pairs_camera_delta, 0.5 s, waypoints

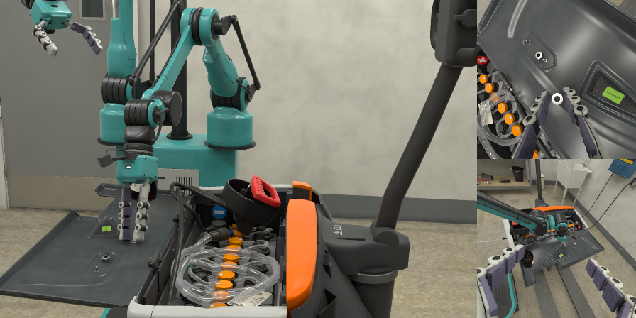R -383 -254 1436, 58 75 -33, -63 16 -76, 116. L -228 155 1285, -6 99 -14, -79 4 61, 30. Camera 502, 2 -97 -25

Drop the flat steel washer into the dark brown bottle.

R: position x=+0 y=+0 z=+0 | L: position x=+1 y=-6 z=-2 rotation rx=-0.1 ry=+0.0 rz=-0.3 grip=-10
